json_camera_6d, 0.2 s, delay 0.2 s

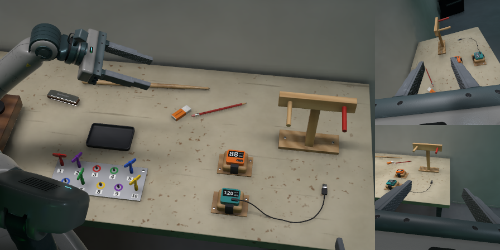R 383 259 1293, 7 -44 89, 99 13 -1, 128. L -105 -133 1578, 90 25 35, -5 87 -50, 66. Camera 2214, -3 -65 -76
{"right": {"position": [0.383, 0.259, 1.293], "rotation": [0.113, -0.888, -0.447, 0.991, 0.130, -0.009], "gripper": 0.128}, "left": {"position": [-0.105, -0.133, 1.578], "rotation": [0.426, -0.433, -0.794, -0.047, 0.866, -0.497], "gripper": 0.066}}

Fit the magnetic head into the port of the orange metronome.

{"right": {"position": [0.383, 0.259, 1.293], "rotation": [0.112, -0.887, -0.448, 0.992, 0.130, -0.009], "gripper": 0.128}, "left": {"position": [-0.069, -0.091, 1.554], "rotation": [0.418, -0.595, -0.686, -0.222, 0.666, -0.712], "gripper": 0.066}}
